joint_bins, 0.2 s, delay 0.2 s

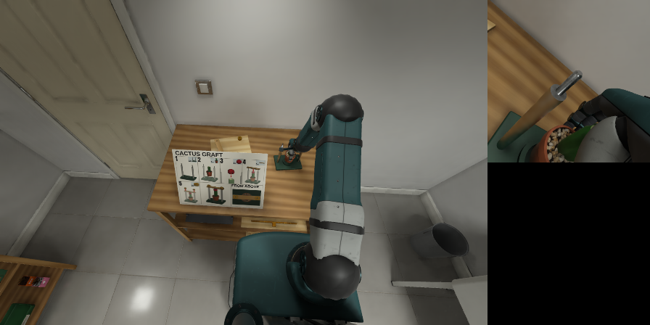R joints 6 60 98 -11 0, 641 -43 81, -6 1 -100, 99 -10 -7, 52, tips 15 12 125, 21 79 125, 4 79 125. Torso joints 836. Base. Head 3 56. Camera 11 177 925, 55 3 -83, 6 -100 0

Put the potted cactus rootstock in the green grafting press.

128 131 125 130 128 94 128 128 128 128 128 128 128 128 128 128 128 128 128 128 128
